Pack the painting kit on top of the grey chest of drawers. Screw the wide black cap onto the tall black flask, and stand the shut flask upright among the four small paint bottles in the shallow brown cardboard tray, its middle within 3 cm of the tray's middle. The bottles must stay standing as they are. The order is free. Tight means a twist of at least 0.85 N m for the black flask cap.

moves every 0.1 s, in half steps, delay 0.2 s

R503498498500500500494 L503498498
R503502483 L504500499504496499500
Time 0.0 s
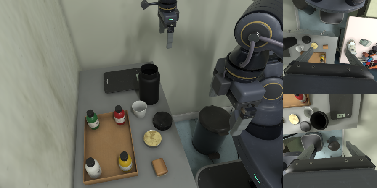C547 R521612435500600500482500598110e597555416 L547595324500600500518500402110e610550280

R501510460500498500500 L505502504509490499500
R498518430500496500500 L506506505516482495500
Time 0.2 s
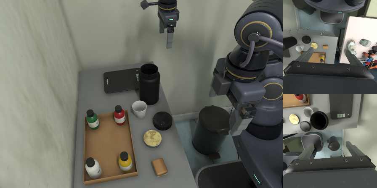C547 R521612435500600500482500598110e597555416 L547595324500600500518500402110e610550280

R498526405500494500500 L507508510523474494500
R499534392500492500500 L508508511524470492500
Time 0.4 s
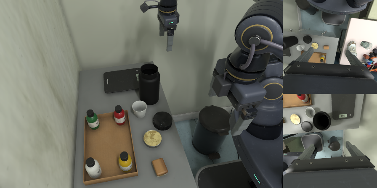C547 R520613430500600500481500598104e597555416 L547595325501600504522504403110e611550279

R497540394501492502500 L509508513524470492500
R498548398500494500500 L509506513524470492500
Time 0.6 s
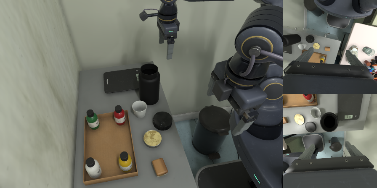C547 R520617419500600500479500598104e598554415 L548596326503599513533511406110e612550277

R500554404498494501500 L508506511524470492500
R499566410498494501500 L507506513525470494500
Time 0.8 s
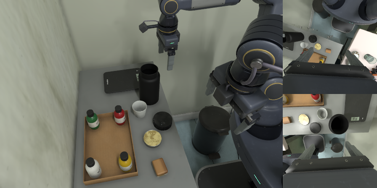C547 R519621408500600501476499597104e597554414 L549597327504597522543518412110e613550275

R497574418 L507508513525470494500
R498586430500498500500 L507506513526470491500
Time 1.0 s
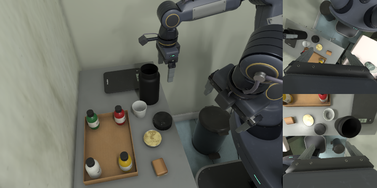C547 R519628398500600500474500597104e595554413 L549598329504595531554524419110e615550273

R499594441 L505506511526470491500
R501598457 L505506511524472492500
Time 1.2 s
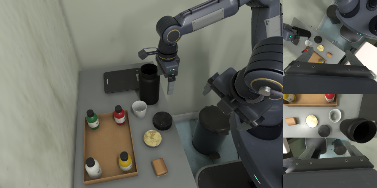C547 R518637390500600500473500596104e591555412 L550599330502592540563530428110e617549271

R502606469 L507506513525470494500
R503602483 L504504512523472494500
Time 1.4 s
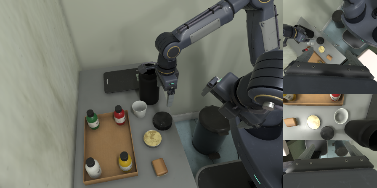C547 R518647384500600501473500596104e586557411 L550600331500587549571534439110e619549269

R501586494 L504504509521476495500
R502570499 L505504506516482495500
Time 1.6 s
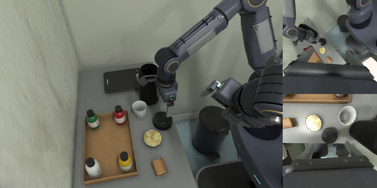C547 R518659381500600500473500596104e580559410 L550600333497583556578537450110e622549267

R503550500 L504502505512486496500
R502528499 L502500503506492498500
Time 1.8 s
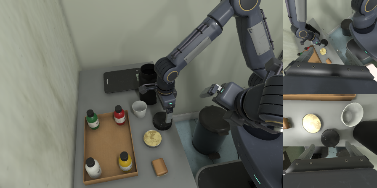C547 R518668381500600500473500596104e575561409 L550601334494578562583539460110e625549265

hold
hold
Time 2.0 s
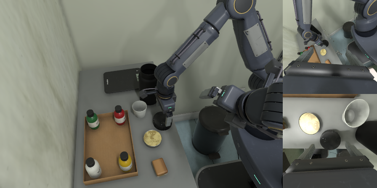C547 R518673381500600500473500596104e571564409 L550601334492576564585539465110e626550264

R501498502 L502498499500500500500
hold
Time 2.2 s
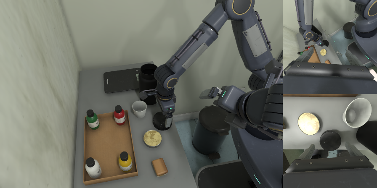C547 R518673381500600500473500596104e571564408 L550601334492576564585539465110e626550264

hold
R503496500 L504498499
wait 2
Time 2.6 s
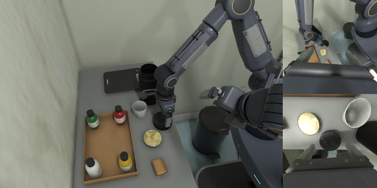C547 R518673381500600500473500596104e571564409 L550601334492576564586539465110e626550264

hold
R503502500
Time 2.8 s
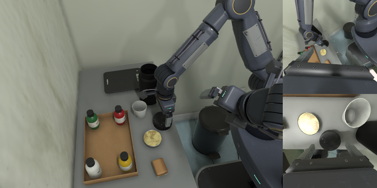C547 R518673381500600500473500596104e571564409 L550601334492576564586539465110e626550264

R503512500
R503526500500498500500
R501536502
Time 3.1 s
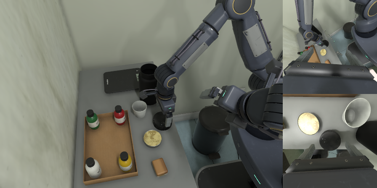C547 R518673381500600500473500596104e571564409 L550601334492576564585539465110e626550264

R503540500
R502536499e478518504
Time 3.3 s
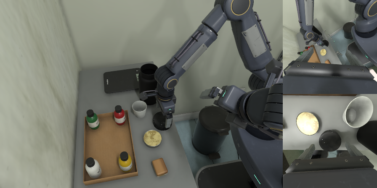C547 R518676381500600500472500596104e570565408 L551601334492576564585539465110e626550264

R502530499
R502518499
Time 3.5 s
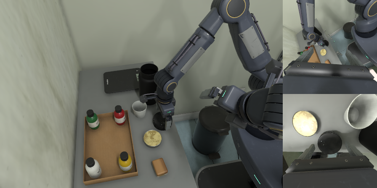C547 R518680381500600500472500596104e567566408 L550601334492576564585539465110e626550264

R503512500
hold
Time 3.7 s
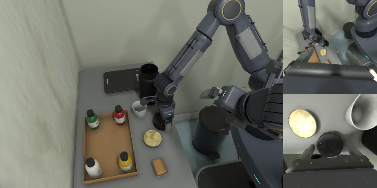C547 R518684381500600500472500596104e565568409 L550601334492576564585539465110e626550264

hold
hold
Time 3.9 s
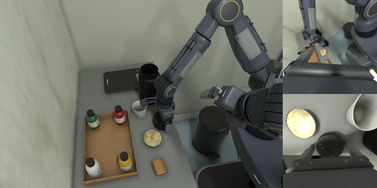C547 R518685381500600500472500596104e564569408 L550601334492576564585539465110e626550264

hold
hold
R500498497
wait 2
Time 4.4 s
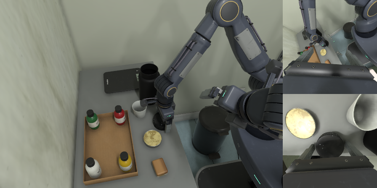C547 R518685381500600500472500596104e564569408 L550601334492576564585539465110e626550264

hold
R503498500500500500460
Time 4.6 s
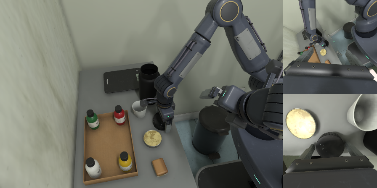C547 R518685381500600500472500596104e564569408 L550601334492576564585539465110e626550264

R503498500500500500460
R502498499500500500460
hold
R502500499500500500460
